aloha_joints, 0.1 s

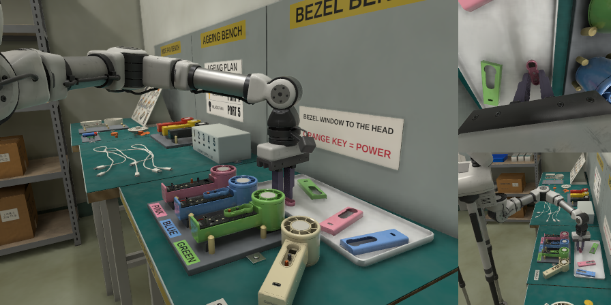R joints -30 94 100 100 87 80 33, 724 -169 18, 0 0 -100, -98 22 0, 19. Torso joints 604. Base. Camera 182 -522 290, 70 66 -26, 68 -73 -4
[-0.527, 1.642, 1.738, 1.750, 1.526, 1.394, 0.577, 0.17, 0.604, 0.000, 0.000, 0.000]

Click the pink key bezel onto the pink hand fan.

[-0.533, 1.655, 1.725, 1.758, 1.512, 1.404, 0.568, 0.07, 0.604, 0.000, 0.000, 0.000]
